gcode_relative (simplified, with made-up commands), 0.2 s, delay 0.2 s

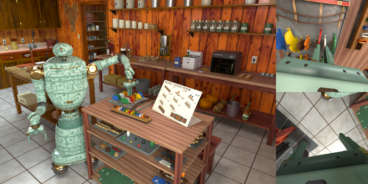R 372 -295 618, 0 0 -100, 0 100 0, 110. L 372 525 911, -1 0 -100, 36 -93 0, 15. Base. Camera 2041 -100 1569, -87 37 -34, 39 92 0

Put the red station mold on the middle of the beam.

T2 G91 G1 X-11.1 Y3.9 Z2.5 A0.0 B0.0 C1.5 S14.6
